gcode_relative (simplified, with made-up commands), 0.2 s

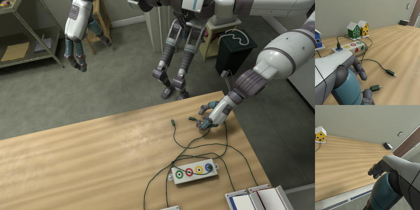R 661 26 1172, 0 0 -100, 100 0 0, 119, tips 21 -14 152, 30 130 154, 6 130 155. L 561 444 889, 15 -57 -81, -97 -25 0, 14, tips 24 -34 133, 26 -83 135, 9 -55 94. Base. Camera 878 494 1540, -37 -34 -87, -55 83 -9

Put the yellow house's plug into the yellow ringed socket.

T2 G91 G1 X6.5 Y-13.3 Z-13.8 A0.0 B0.0 C0.0 S14.4
